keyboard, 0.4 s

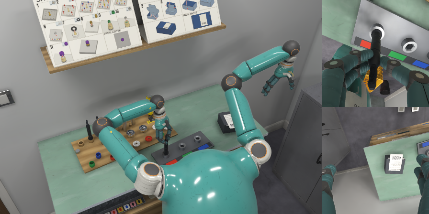R 568 970 1204, 0 100 0, -97 0 -26, 126, tips 0 -75 146, 12 74 147, -12 74 147. L 16 1232 1114, 18 97 -19, 63 3 77, 10, tips 0 15 145, 12 -11 146, -12 -14 147. Base. Camera 1376, -1 67 74, 100 1 0

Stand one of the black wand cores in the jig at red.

L> a2 r9 e1 z6 thumb 0 15 5 index 0 -11 3 middle 0 -16 6
